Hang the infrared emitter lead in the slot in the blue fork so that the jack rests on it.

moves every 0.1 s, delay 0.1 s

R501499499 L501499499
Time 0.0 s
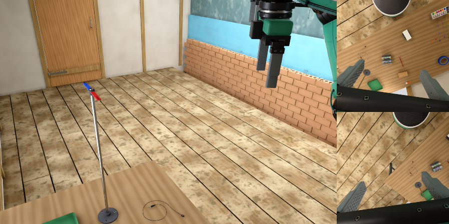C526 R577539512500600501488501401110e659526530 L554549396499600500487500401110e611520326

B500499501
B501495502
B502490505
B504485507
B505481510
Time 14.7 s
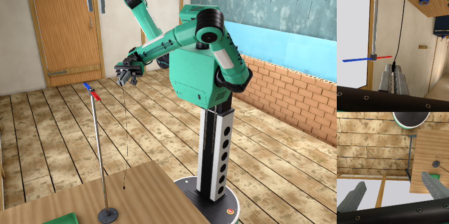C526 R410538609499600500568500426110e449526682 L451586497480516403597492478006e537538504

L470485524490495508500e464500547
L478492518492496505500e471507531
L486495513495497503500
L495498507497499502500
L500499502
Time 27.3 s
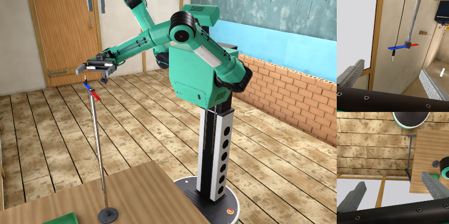C526 R410539609499600500568500426110e449526682 L426580503487500401599500487110e514543528

hold
L502499501
hold
hold
hold
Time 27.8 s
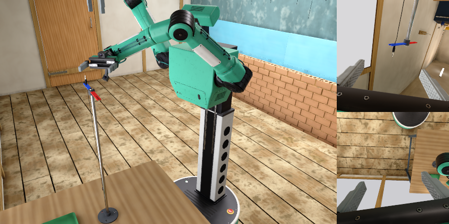C526 R410539608499600500568500426110e449526682 L426579508487500401599500487110e513542530

hold
hold
hold
hold
hold
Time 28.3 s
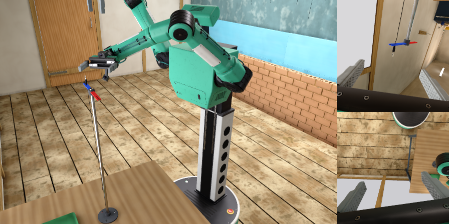C526 R410539608499600500568500426110e449526682 L426579508487500401599500487110e513542531

hold
hold
hold
hold
hold
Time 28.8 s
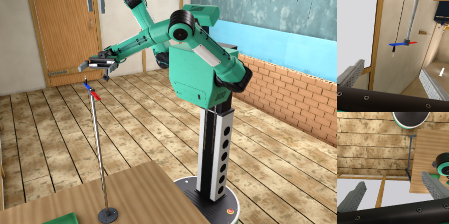C526 R410539608499600500568500426110e449526682 L426579508487500401599500487110e513542531

done
